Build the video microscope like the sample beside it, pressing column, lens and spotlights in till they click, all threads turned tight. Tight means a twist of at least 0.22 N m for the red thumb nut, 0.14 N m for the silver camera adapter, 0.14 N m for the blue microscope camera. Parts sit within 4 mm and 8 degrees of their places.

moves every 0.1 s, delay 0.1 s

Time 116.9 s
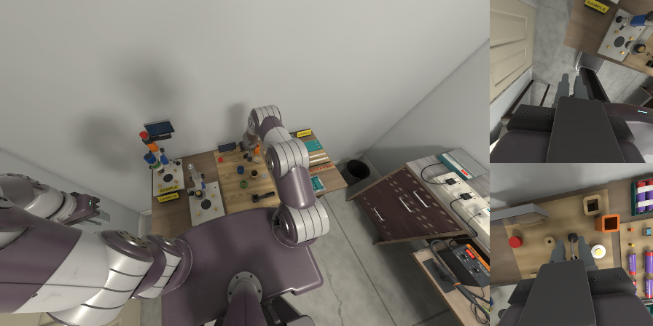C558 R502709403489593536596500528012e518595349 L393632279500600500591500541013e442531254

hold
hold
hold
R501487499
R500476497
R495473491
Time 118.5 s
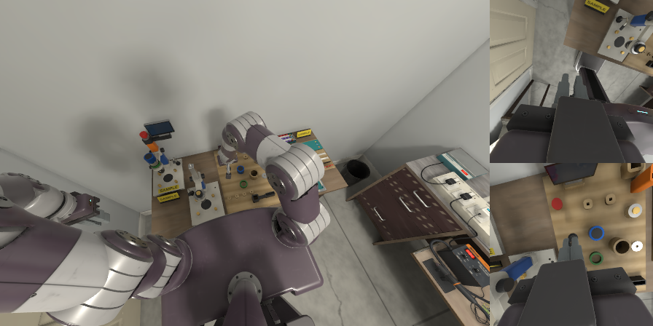C558 R474696369489593536596501528004e502581323 L393632279500600500591500541013e442531255

R466507457e474505476
R470509462e477507479
R477511469e481510483
R486513482
R495514492500500501500
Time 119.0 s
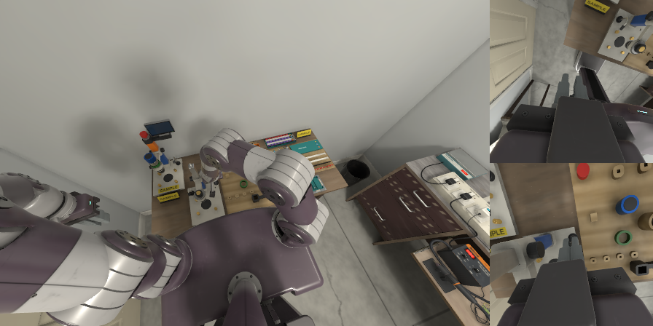C558 R458701349489593536596500528004e489584312 L393632279500600500591500541013e442531255

R500509498
hold
hold
hold
R501500499
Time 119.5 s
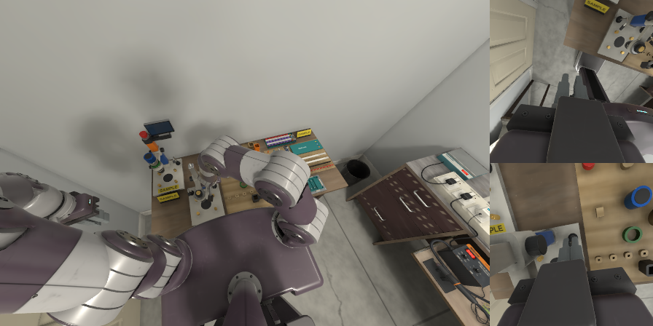C558 R456704347488593536596501527004e488588310 L393631279500600500591500541013e442531254

R501501500
R500501500500499499500
R500502500
R501504500
R502505500
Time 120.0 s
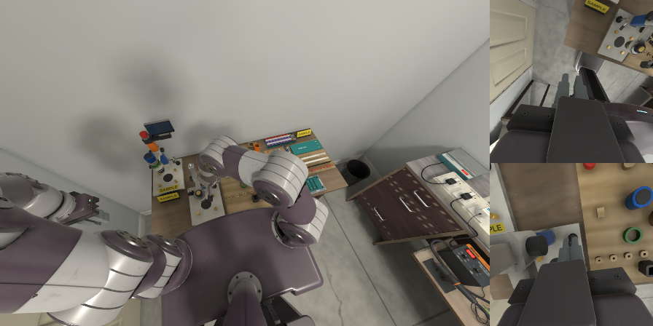C558 R456705347489593536596500528004e487589311 L393631279500600500591500541013e442531255

R501505500
R501505500
R501505499
R501504499
hold
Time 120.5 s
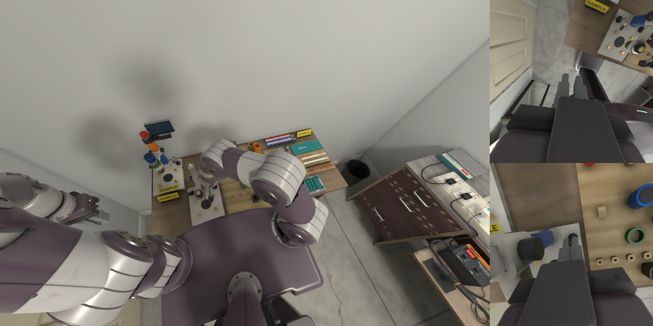C558 R456709347489593536596500528004e487592311 L393631279500600500591500541013e442531255

hold
R501500499500500501500
hold
hold
hold
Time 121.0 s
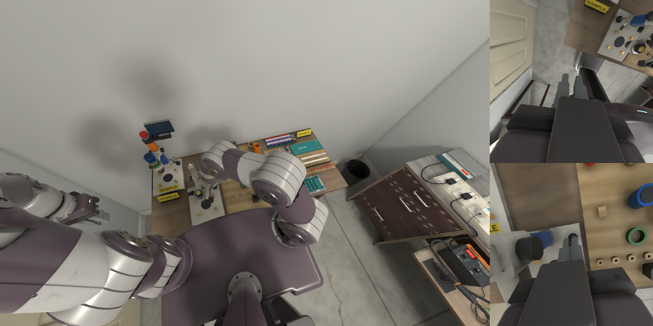C558 R456709347489592537596500528004e487592310 L393631279500600500591500541013e442531255

R501503500
R501506500
R501509500
R502511500
R502512500
R501513499
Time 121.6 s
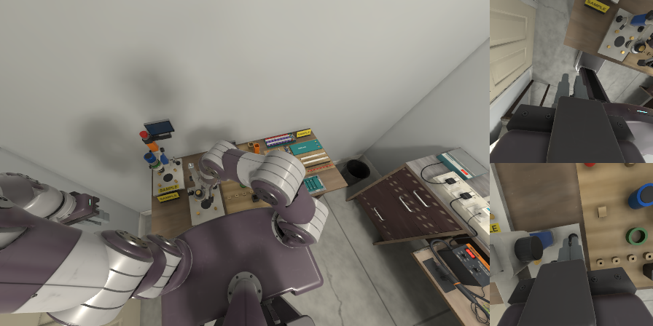C558 R456709348488592537596501528005e487593312 L393631279500600500591500541013e441531255

hold
hold
hold
R501510499
R501506499
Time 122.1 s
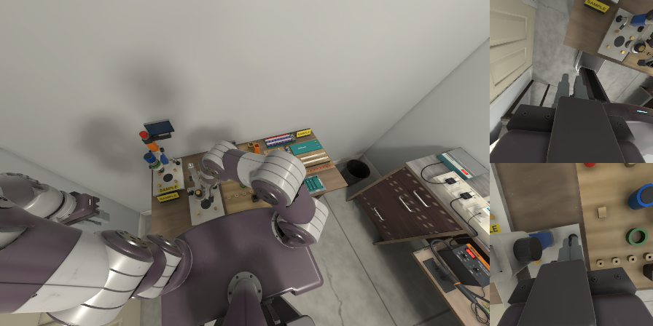C558 R456709348488592537596501528004e487593311 L393631279500600500591500541013e441531255

R501502499
R501498499
R501497498
hold
hold
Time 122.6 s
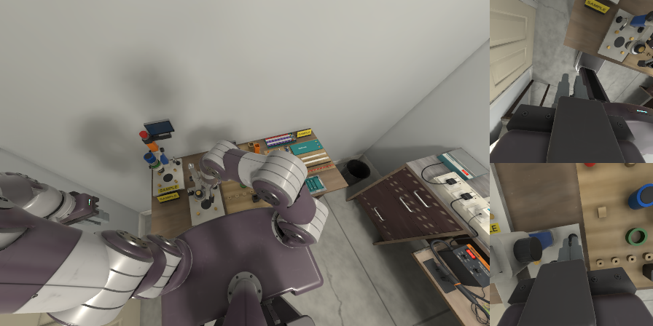C558 R457709347488592537596501528004e488592310 L393631279500600500591500541013e442531254

hold
R501499499500500500500
hold
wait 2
R501499499500500500524
hold
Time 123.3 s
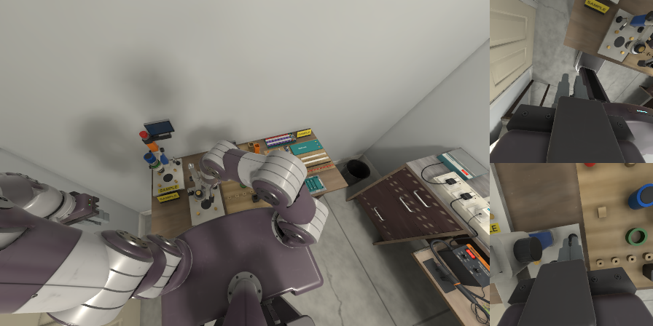C558 R456709347488592537596501529005e488593310 L393631279500600500591500541013e442531254

hold
hold
R502499499
R503491496
R504480492499501500500
R509476494
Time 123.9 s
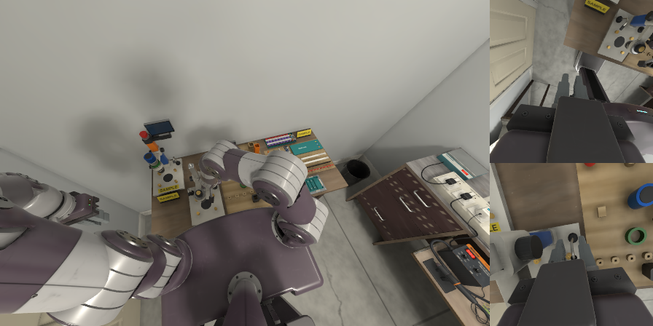C558 R457708346488592537596501529028e488591310 L393631279500600500591500541013e442531254

R515479499498501499500
R524484512497502499500
R531489527496502498500
R534495538495502498500
R533499544495503498500
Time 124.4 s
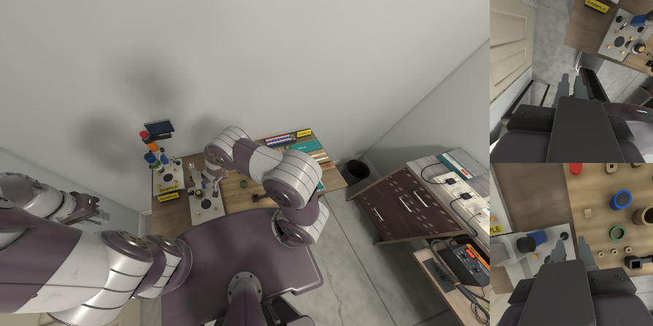C558 R465698351490594533596501526028e494581314 L393631279500600500591500541013e442531255

R531502546495503498500
R530503546496503498500
R526502538496502499500
R521500529497502499500
R520500523
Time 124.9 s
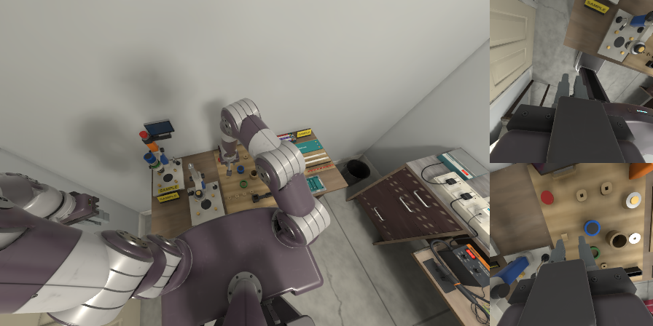C558 R481699373494597525598500522028e500579336 L393631279500600500591500541013e442531254

R522501522500500500530
R528502526
R535503532
R539504536
R540504537
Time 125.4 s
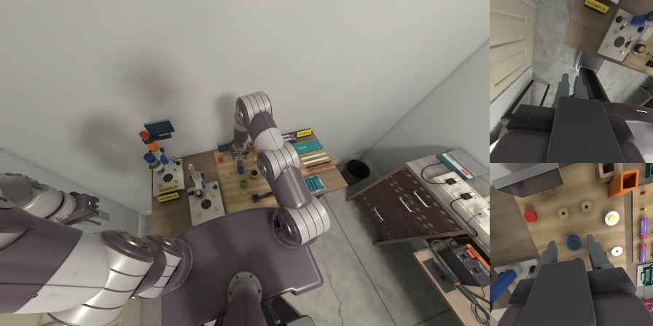C558 R495700387495597524598500521058e510581346 L393631279500600500591500541013e442531254

R540504537
R540505536
R537507533
R532509529
R521511521
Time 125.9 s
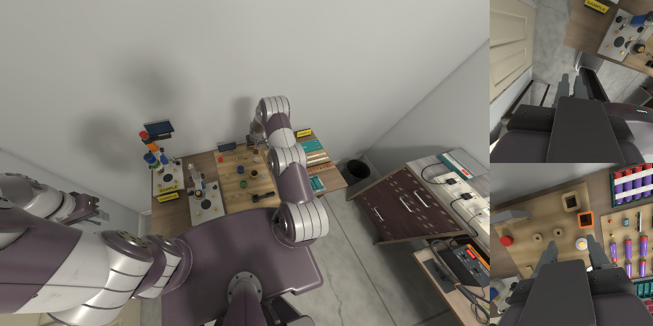C558 R515704406495597523598500521058e525590354 L393631279500600500591500541013e442531254

R510512512
R503509505
hold
hold
hold
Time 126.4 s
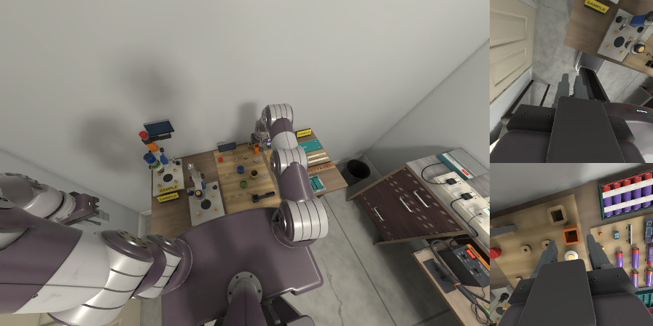C558 R521709412495597523598500521058e529598356 L393631279500600500591500541013e442531254

R500510503
R500520507
R500524507
R500520505
R500511502
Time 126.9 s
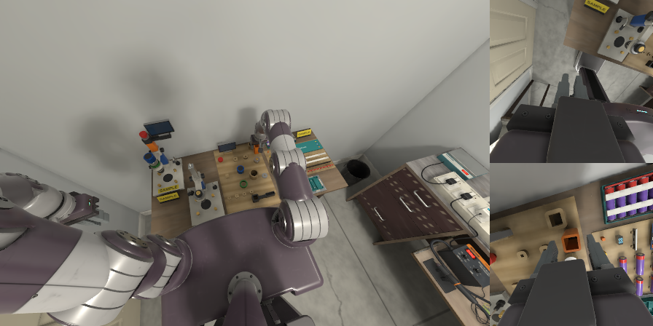C558 R520716415495597523598500521058e529606357 L393631279500600500591500541013e442531254

R500503500
hold
R500499498500499500460
R500499499500499500460
R501499499500500500460
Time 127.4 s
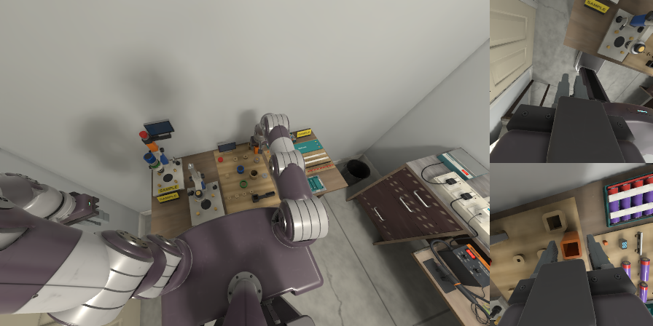C558 R520719415495597524598500522047e529610357 L393631279500600500591500541013e442531254

R501500499500500501490
R501500499500500500490
R501500499500500500490
hold
hold
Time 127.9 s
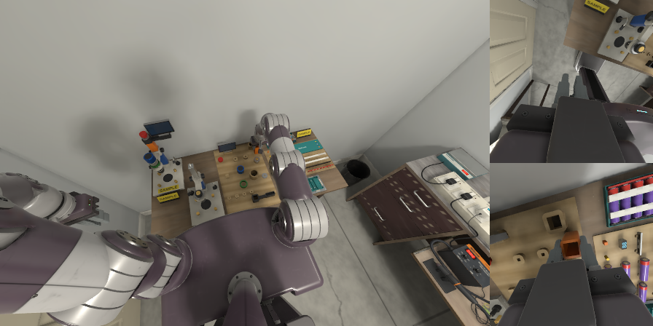C558 R520719415495597523598500522033e530610357 L393631279500600500591500541013e442531254

hold
hold
hold
R499491497
R496482494
R488473487
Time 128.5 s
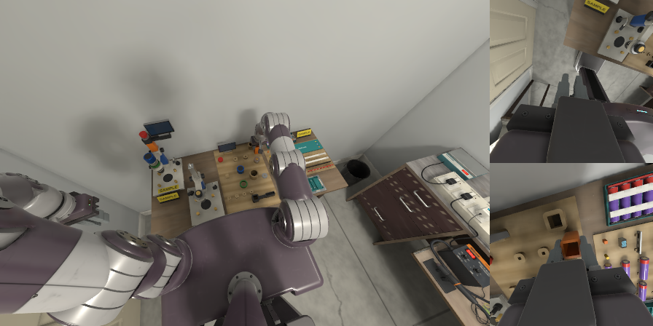C558 R520717415495597524598500522033e529608356 L393631279500600500591500541013e442531254

R479470478
R471466473500499500500
R467464470
R465463469
R465463468
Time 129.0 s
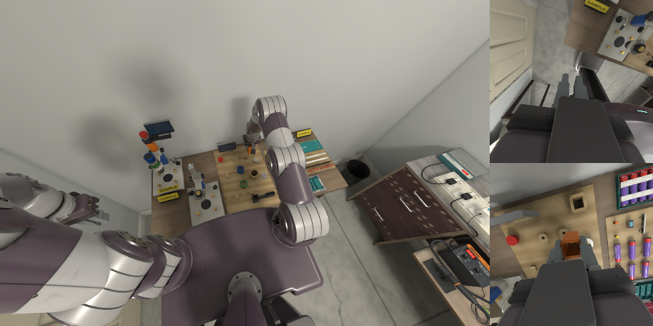C558 R507700403494597524597500523033e521588352 L393631279500600500591500541013e442531254

R465464468499499500500
R464464469
R464464469500499500500
R464464469500499500500
R464465469
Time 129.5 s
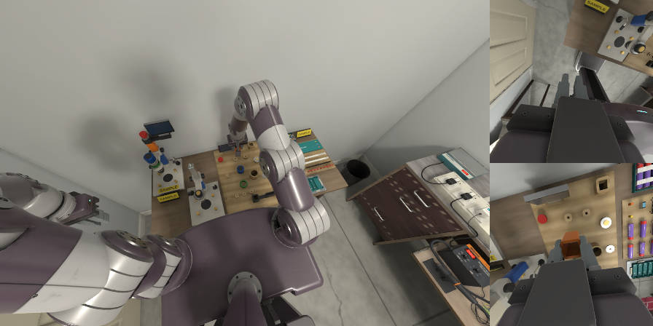C558 R488682387494597524597500524033e510569340 L393631279500600500591500541013e442531254

R464466469499499500500
R464466469
R464465469
R464465469
R463465469500499500500
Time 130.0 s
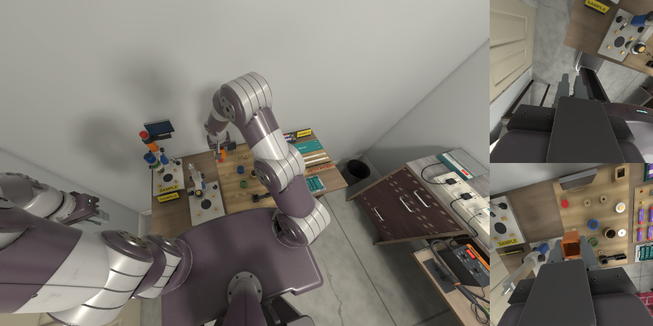C558 R469664371494597524597500525033e502556324 L393631279500600500591500541013e442531254

R463466469
R463466469
R463466469499499501500
R463467469
R466472471500499500500
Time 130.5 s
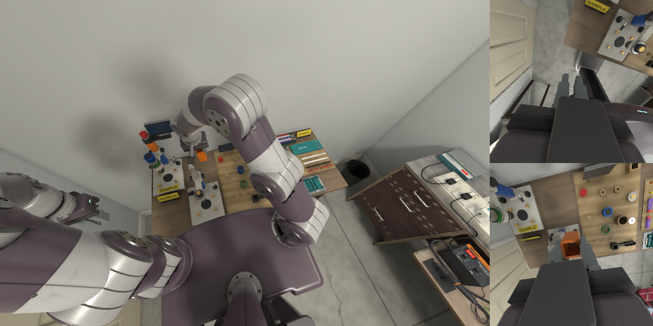C558 R450647355494597524596500527033e498549309 L393631279500600500591500541013e442531255

R471478476500499500500
R482492485
R492505493
R499507498
R501503499
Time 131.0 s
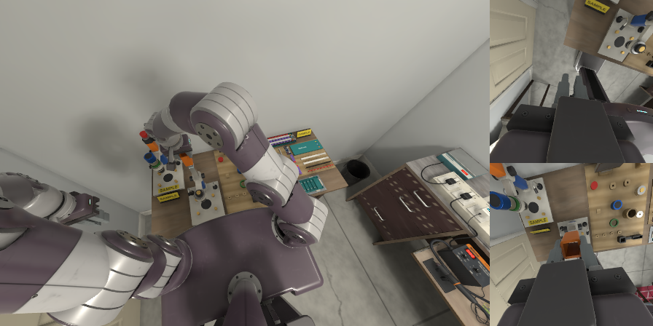C558 R439642346494597523596499528033e494549304 L393631279500600500591500541013e442531255

hold
hold
hold
R501500500500500501500
R502501501
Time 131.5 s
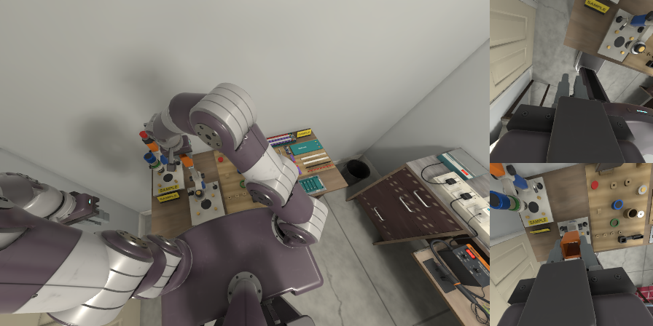C558 R439642346493597523596500528033e494549304 L393631279500600500591500541013e442531255

R502503501
R502504501
R502505500
R501505499
R501505499
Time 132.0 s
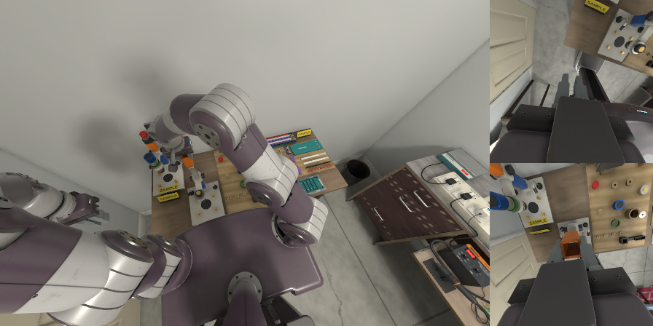C558 R439645346493597523596500528033e493550304 L393631279500600500591500541013e442531254

R501504499
R502504499
R502505499
R501505500
R501505500
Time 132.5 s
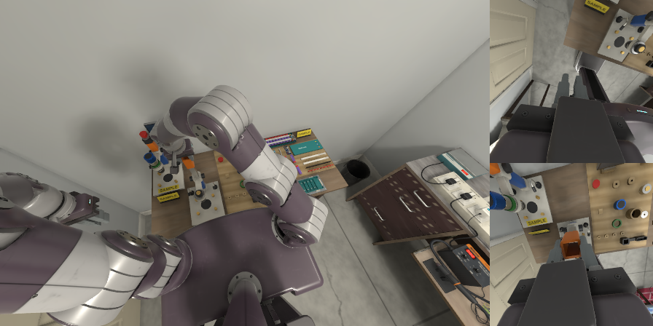C558 R439648346493597523596500528033e492551305 L393631279500600500591500541013e442531255

R501505499
R502505499
R502504499
hold
hold
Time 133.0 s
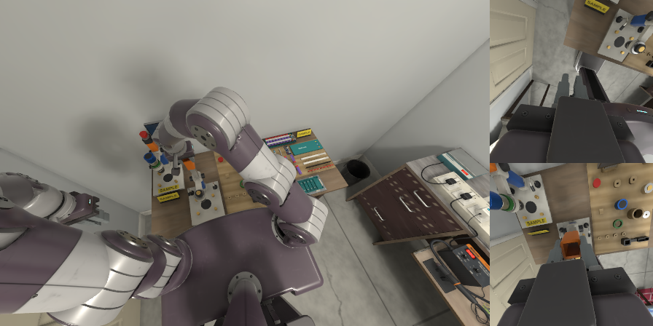C558 R439651346493597523596500528033e491552305 L393631279500600500591500541013e442531255

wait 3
R502499500
hold
hold
R501501500
R501509499
R502519499
R502528500
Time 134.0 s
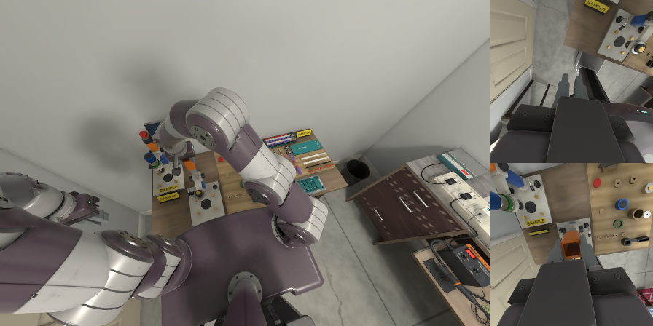C558 R439652347493597523596500528033e490553306 L393631279500600500591500541013e442531255

R501532500
R501533499
R502531499
R502525499
R502517500
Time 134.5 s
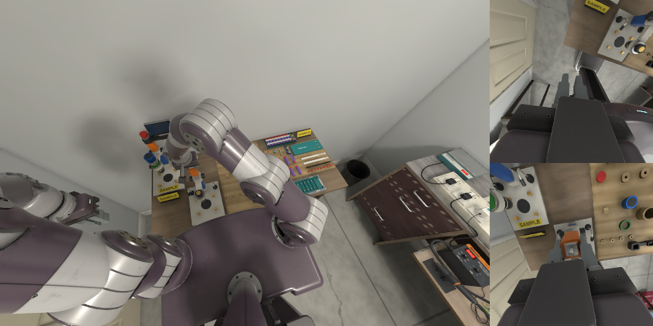C558 R439669347493597523596500528033e484561310 L393631279500600500591500541013e442531255

R501508499
hold
R502500499500500500500
hold
R502500500499500500519
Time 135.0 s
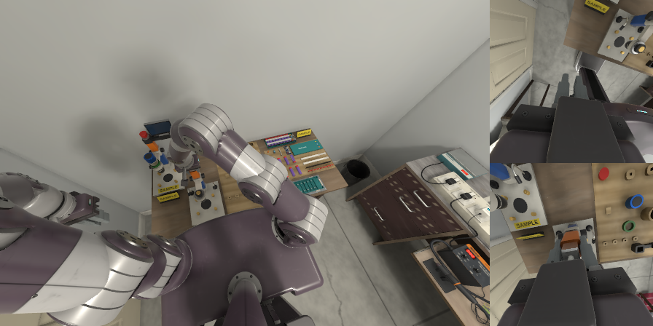C558 R439674347493597523596501528033e482564311 L393631279500600500591500541013e442531255

hold
hold
R501499499
R501497498
R502486496
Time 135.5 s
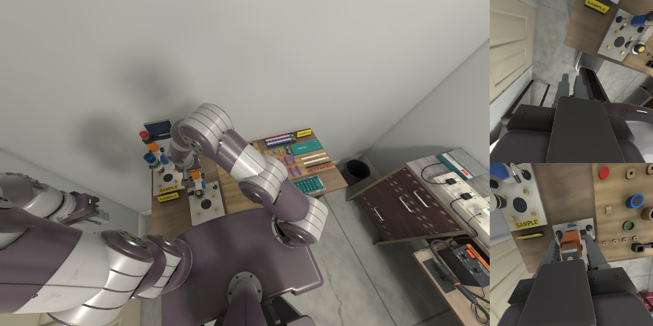C558 R439674347493597522596501528052e482564311 L393631279500600500591500541013e442531254

R504473493500499500500
R507465486500493500500
R511464481500487500500
R520468478500483500500
R529475477500482500500
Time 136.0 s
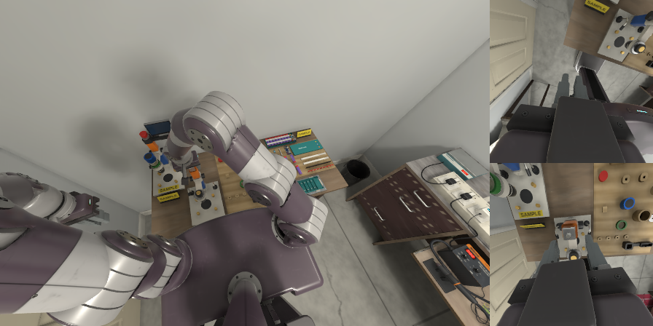C558 R442659341489597522592501540052e489554306 L393631279500600500591500541013e442531255

R539488479500482499500
R545501483499482499500
R547512488499481499500
R544518492499481500500
R534517495500485500500
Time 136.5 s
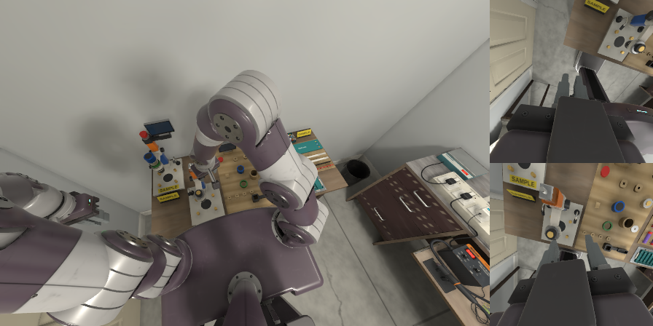C558 R462658332483597517573501568052e502543302 L393631279500600500591500541013e442531255

R523513496500490500500
R517510497499493499500
R516510499499493499500e508507503 Le500501500
R516510499499492500508e516512498 Le500500500
R520513499499491501500
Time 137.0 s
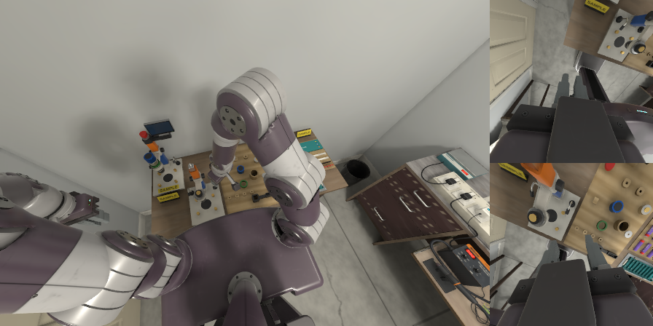C558 R474665331482597515561499580053e505544305 L393631279500600500591500541013e442531254

R525518498499488501500
R530523497500486500500e526525494 Le500499500
R533528497500485500500e525529495 Le500498500
R536533497500483500500e524532497 Le500498500
R537536498500481500500e521533502 Le500498500
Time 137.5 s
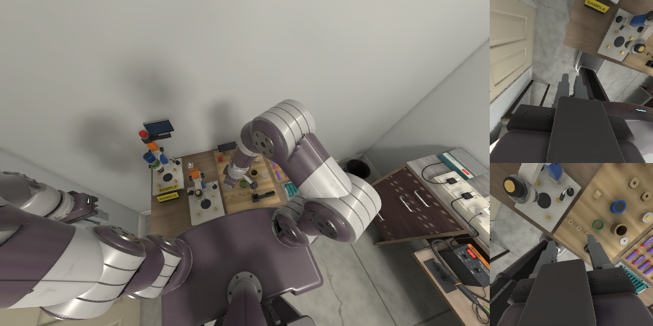C558 R487675332477597509541501591060e518555302 L393630279500600500591500541013e441530255

R537537498500480499500e517532507 Le499498500
R536538499500480499500
R535539499500480499500
R534539499500480500500e510529529
R533540499500480500500
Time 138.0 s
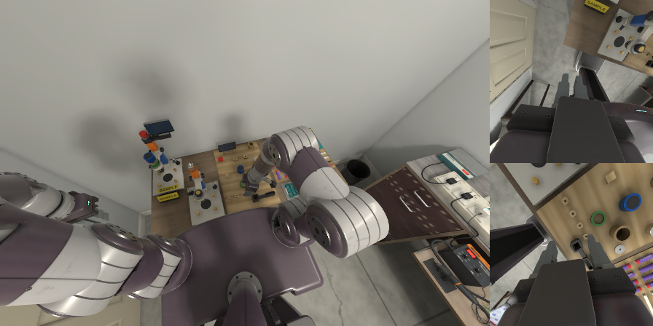C558 R505695332475597501506501600060e528573306 L393631279500600500591500541013e441530255

R531542500501481499500
R527543500501481499500
R519538498500485499500
R509530497500490499500e501526519
R502518496501494499500e498516513 Le501500500
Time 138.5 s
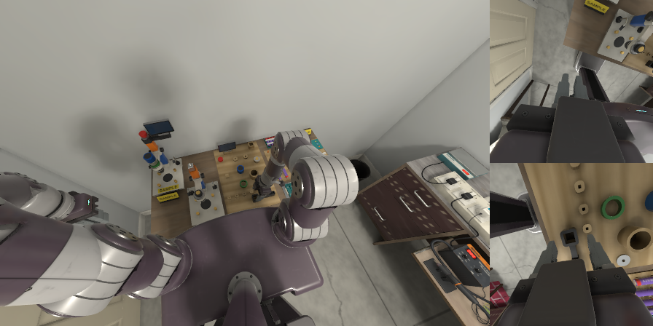C558 R517716333476597493476500597060e534591320 L393631279500600500591500541013e441530255

R500508497e498506506
Re499501501
hold
R501499499
hold
